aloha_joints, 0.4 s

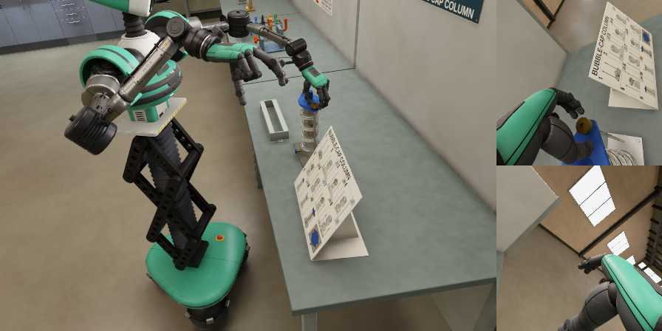R joints 75 70 -40 105 47 -75 29, 552 -405 1399, 47 -25 -85, 86 -8 50, 96, tips 15 -10 123, 24 103 125, 6 103 125, -10 40 66, -22 39 59. L joints 88 46 -95 83 85 -46 6, 592 164 1078, 1 0 -100, -84 55 0, 45, tips 15 -17 124, 23 -77 125, 6 -77 125, -10 -40 66, -21 -39 60. Torso joints 405. Base. Camera 765 -1127 1740, -28 76 -58, 96 27 -11
[1.529, 0.797, -1.661, 1.455, 1.476, -0.797, 0.110, 0.47, 0.015, -0.017, 0.124, 0.023, -0.077, 0.125, 0.006, -0.077, 0.125, -0.010, -0.040, 0.066, -0.021, -0.039, 0.060, 1.311, 1.219, -0.694, 1.835, 0.828, -1.302, 0.504, 1.00, 0.015, -0.010, 0.123, 0.024, 0.103, 0.125, 0.006, 0.103, 0.125, -0.010, 0.040, 0.066, -0.022, 0.039, 0.059, 0.405, 0.000, 0.000, 0.000]

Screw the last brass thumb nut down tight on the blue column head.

[1.470, 0.711, -1.587, 1.567, 0.895, -1.179, 1.165, 0.48, 0.015, -0.017, 0.124, 0.023, -0.077, 0.125, 0.007, -0.077, 0.125, -0.010, -0.040, 0.065, -0.021, -0.039, 0.060, 1.306, 1.222, -0.694, 1.836, 0.828, -1.296, 0.506, 1.00, 0.015, -0.009, 0.124, 0.024, 0.103, 0.125, 0.006, 0.103, 0.125, -0.010, 0.040, 0.066, -0.021, 0.039, 0.059, 0.406, 0.000, 0.000, 0.000]
